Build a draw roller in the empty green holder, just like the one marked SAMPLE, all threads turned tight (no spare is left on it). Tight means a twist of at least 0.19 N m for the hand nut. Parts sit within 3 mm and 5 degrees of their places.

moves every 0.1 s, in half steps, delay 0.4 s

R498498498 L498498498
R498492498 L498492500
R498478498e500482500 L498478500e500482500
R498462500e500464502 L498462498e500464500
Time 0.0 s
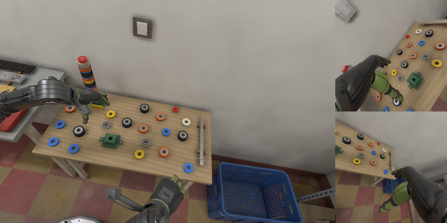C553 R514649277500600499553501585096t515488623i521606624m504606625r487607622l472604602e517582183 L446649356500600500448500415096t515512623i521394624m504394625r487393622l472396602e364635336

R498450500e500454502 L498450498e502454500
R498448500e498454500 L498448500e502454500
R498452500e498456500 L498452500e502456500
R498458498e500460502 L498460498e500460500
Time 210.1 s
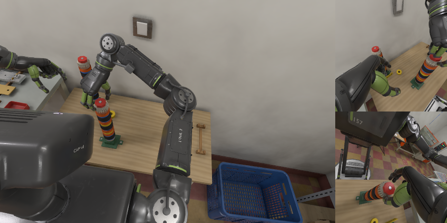C553 R452636357500600499437500422053t515513624i524581626m506581625r490540566l479539559e525609341 L406633375544587478455500411047t515496625i515410626m506457574r490459566l478461559e333624308

R502498498500502500500t500505500i500495500m500496501
R502498498500504500500
R502498498500504500500t500505500i500495500m500495500
R502498496500504500500t500504500i500494500m500494500
R502498496500504500500t500504500i500494500m500494500
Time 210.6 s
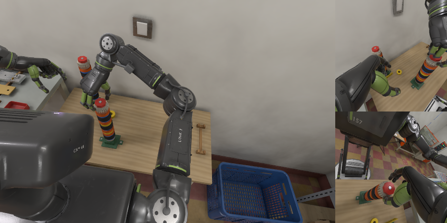C553 R452637357500600500437500423052t515513624i524580626m506580625r490540566l479539559e525609341 L406633375544587478455500411047t515496625i515410626m506457574r490459566l478461559e333624308

R502498498500506500500t500504500i500494500m500495500e508494497
R502498498500508500500t500499500i500494500m500495500
R502498498500510500500i500499500m500494500
R502498498500516500500t501507499i499496499m500497499
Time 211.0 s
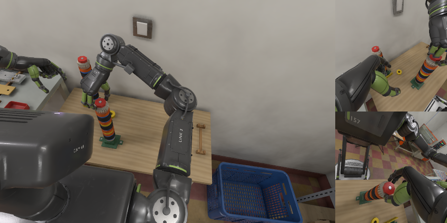C553 R452637357500600499434500425040t515519624i524573626m506574625r490540566l479539559e525609341 L406633375544587478455500411047t515496625i515410626m506457574r490459566l478461559e333624308

R502498498502526500500t502520496i499492498m500495497r500500498l500501498
R502498498502544500500t503528493i498488497m500491496r500500497l501500497
R504498498500564502500t502521495i499490497m500492497l501501497
R504496498500582502500t503522495i498487497m499490497r500500497l501501497e568480478
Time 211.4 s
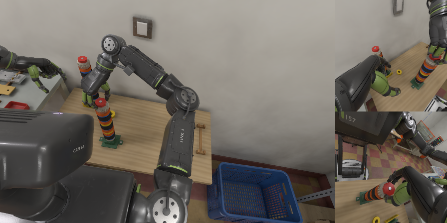C553 R452637357500600499429500429037t515517625i524569626m506568626r490540566l479539559e527608340 L406633375544587478455500411047t515496625i515410626m506457574r490459566l478461559e333624308

R504496498500594500500t504524494i498486496m499488496r500500497
R502496498500594500500t505527492i498484495m499487495l500500498
R502496496500588502500t506529491r500500497l500500498
R502496496502580502500i497484495l500500498e522442476
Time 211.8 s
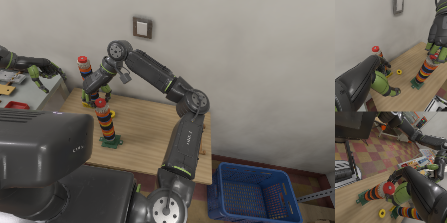C553 R452637358500600499408500461032t513521624i524569626m506569625r490540563l479539556e536608338 L406633375544587478455500411047t515496625i515410626m506457574r490459566l478461559e333624308

R502496498502576500500m500488496r500501497l500501498
R502496498500574500500
R502494498500574500500t505525493i497485496m501490497l500501499
R502494496500578500500t505527492i497484495m501489496r500501499l500501499
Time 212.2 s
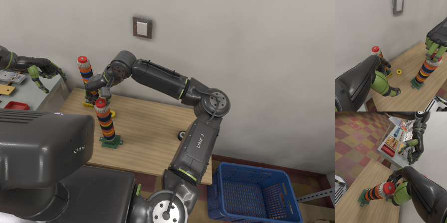C553 R452637358500600499404500527031t513522624i525568625m505568625r490540559l479540553e547599332 L406633375544587478455500411047t515496625i515410626m506457574r490459566l478461559e333624308

R502496498500584500500t504520495i498487496m501492497e448440494
R502496498500592500500t504523494i498485496m500491497
R502496496500596500500t505526493i498484496m500489496r499501499
R500494496500584500500t505529491i497483495m499488495
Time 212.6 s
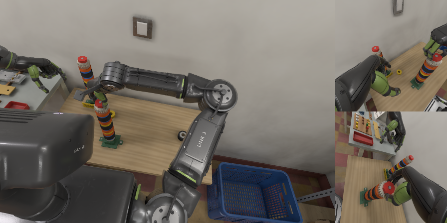C553 R452637358500600500432501574031t514522624i524569626m506568625r490541557l478541552e547587329 L406633375544587478455500411047t515496625i515410626m506457574r490459566l478461559e333624308

R502494498500570500500e430470496
R502496498500556500500
R502494496500544500500m500489496
R502494496500538500500
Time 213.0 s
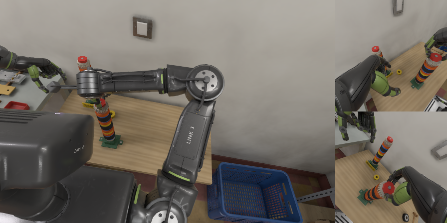C553 R453637358500600500492500600031t515522624i525569626m506568625r490542556l478542551e533576328 L405633375544587478455500411047t515496625i515410626m506457574r490459566l478461559e333624308

R502494498500538500500t505526493i498484496m501490497
R502494498500538500500t505528492i498482495m501489496
R502494496500536500500e467506505
R502496496500536500500t504528491e471518514
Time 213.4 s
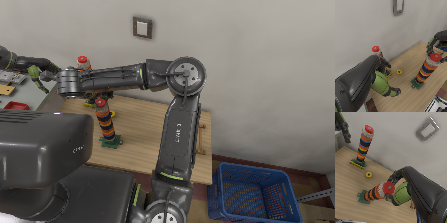C553 R453637358500600500531500595031t515522624i524569626m505568625r490542556l478542551e521572328 L406633375544587478455500411047t515496625i515410626m506457574r490459566l478461559e333624308

R502496498500536500500
R502496498500536500500
R502496496500536500500
R500496496500536500500t505525493i497484495m499490496
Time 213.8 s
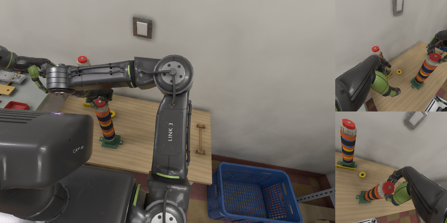C553 R453637357500600500556500583031t515522624i525569626m507568625r490542556l478542551e515572329 L405633375544587478455500411047t515496625i515410626m506457574r490459566l478461559e333624308

R500496498500536500500t506521495i497486496m499492497
R502496498500536500500t507524493i497485495m499490496
R502496496500536500500t508527492i497483495m500489496
R502496496500536500500t509529491m500488495
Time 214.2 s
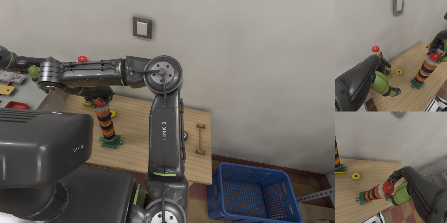C553 R453637357500600500576500564031t514522624i525569626m507568625r490542556l478542551e509574330 L406633375544587478455500411047t515496625i515410626m506457574r490459566l478461559e333624308

R502496498500536500500
R502496498500528502500t511528491i496483494
R502496498500518502500
R502496498500514500500
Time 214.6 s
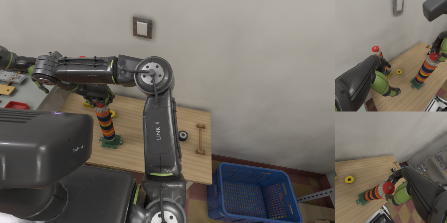C553 R453637357500600500591500542031t512522624i525568626m506568625r490542556l478542551e503575330 L406633375544587478455500411047t515496625i515410626m506457574r490459566l478461559e333624308

R502496498500514500500t513529491
R502496496500514500500
R502496496500514500500
R500496498500514500500t515529491m499489496
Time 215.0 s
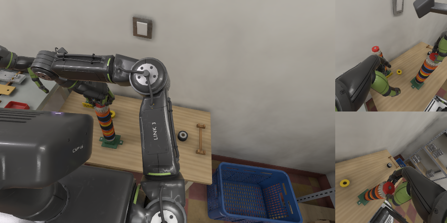C553 R453637357500600500597500526030t510522624i524568625m506568625r490542556l478542551e501577331 L406633375544587478455500411047t515496625i515410626m506457574r490459566l478461559e333624308

R500496498500514500500e488498495
R502496498500514502500
R502498498500498500500
hold
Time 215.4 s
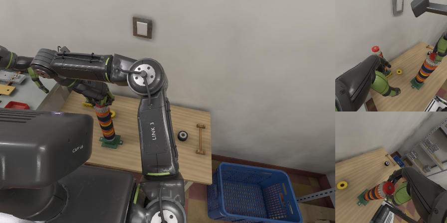C553 R453637357500600500599500517030t510522624i524568625m506567625r490542556l478542551e499578331 L406633375544587478455500411047t515496625i515410626m506457574r490459566l478461559e333624308

Rt515529490i497482494
hold
hold
Rt510521495i497487497m500493498
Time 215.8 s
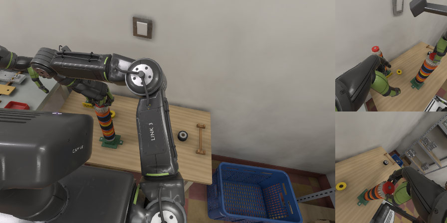C553 R453637357501600500599499515030t512522624i524568625m505567625r490542556l478542551e498577330 L406633375544587478455500411047t515496625i515410626m506457574r490459566l478461559e333624308

Rt503506499i499496499m500498499
Rt500498500i500501500m500501500
Rt500497500i500503500m500503500
Rt501495500i500505500m500505500r500500501
Rt502484500i499518500m500519500r500498503l500500503
Rt502485500i499516500m501518500r500498506l500499503
Rt502491500m501512500r500499504l501498506
Rl501499503
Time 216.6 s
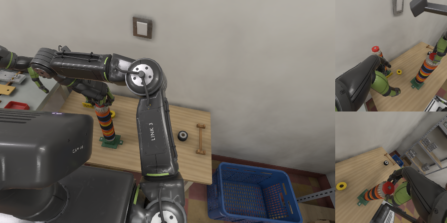C553 R453637357501600500599499515035t512520624i525570626m505569625r490542556l478542551e498577330 L406633375544587478455500411047t515496625i515410626m506457574r490459566l478461559e333624308

Rr500500502l500500503
Rt500501500l500500502
Rr500500502
Rr500500502
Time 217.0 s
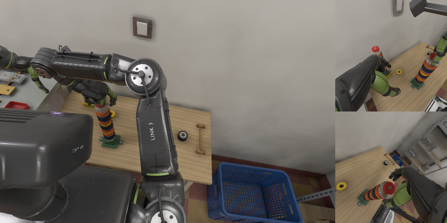C553 R453637357501600500599499514067t514505624i524587626m506587625r490540561l478540555e498577330 L406633375544587478455500411047t515496625i515410626m506457574r490459566l478461559e333624308

Rr500500502l501500501
R502496496r500500502
R502486496l500499501
R506470497500498500500l500499501e499480488
R515450493500492500500e510462479
R527436486502486500500e524450472
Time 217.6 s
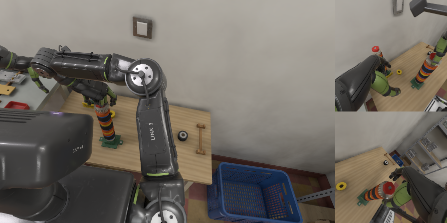C553 R453637357501600500599499514066t515506624i524588626m506587625r490540565l479540559e498577330 L406633375544587478455500411047t515496625i515410626m506457574r490459566l478461559e333624308

R544438480502480500500e548452474
R558448475500472500500
R566462473500466500500e578462476
R571476472500464500500e580456460
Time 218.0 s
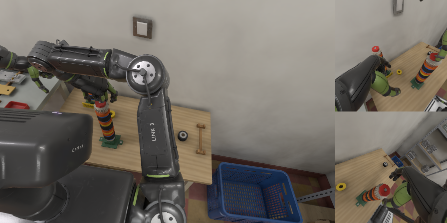C553 R454629357501600500598499518066t515506624i524588626m506587625r490540566l478539560e499573328 L405633375544587478455500411047t515496625i515410626m506457574r490459566l478461559e333624308

R569486470498464500500e577454448
R569492470498464500500e575458440
R569496472500466500500e579470444
R569500472500466498500e582492459
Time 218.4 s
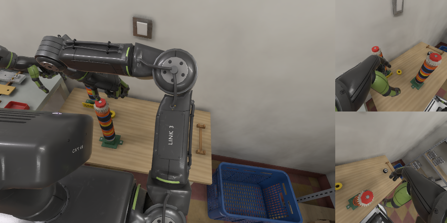C553 R467619352500600501592500539066t515506624i524588626m506587625r490540566l478539560e514563322 L406633375544587478455500411047t515496625i515410626m506457574r490459566l478461559e333624308

R560502475500470498500e577506472
R548504482500478500500e562512479
R531502489500486500500
R517500491500490500500
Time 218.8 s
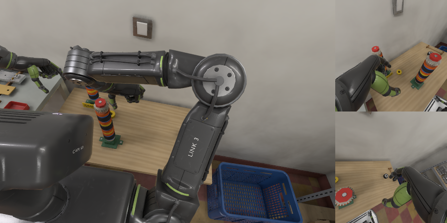C553 R481618345500600500578500562066t515506624i524588626m506587625r490540566l478539560e532554310 L405633374545587478455500411047t515496625i515410626m506457574r490459566l478461559e333624308

R506498495
hold
hold
hold
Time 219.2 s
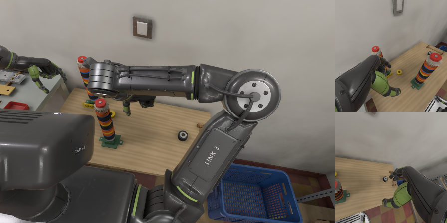C553 R490619342500600500567500574066t515506624i524588626m506587625r490540566l478539560e546556305 L406633375544587478455500411047t515496625i515410626m506457574r490459566l478461559e333624308

hold
R504498496
hold
hold
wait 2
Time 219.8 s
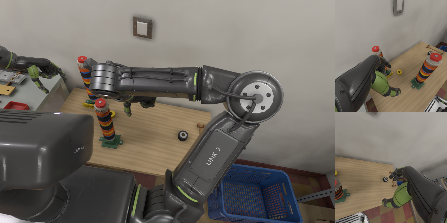C553 R491619342500600500567500575066t515506624i524588626m506587625r490540566l478539560e547557304 L406633375544587478455500411047t515496625i515410626m506457574r490459566l478461559e333624308

hold
hold
hold
hold
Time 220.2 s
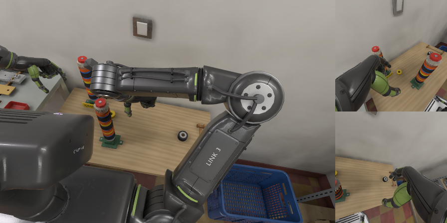C553 R491619342500600500567500575066t515506624i524588626m506587625r490540566l478539560e547557304 L406633375544587478455500411047t515496625i515410626m506457574r490459566l478461559e333624308

hold
hold
hold
hold
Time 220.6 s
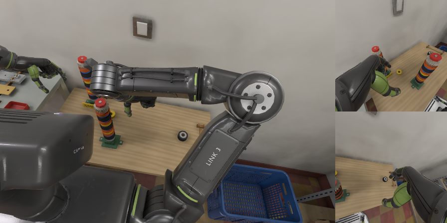C553 R491619342500600500567500575066t515506624i524588626m506587625r490540566l478539560e547557304 L406633375544587478455500411047t515496625i515410626m506457574r490459566l478461559e333624308

done
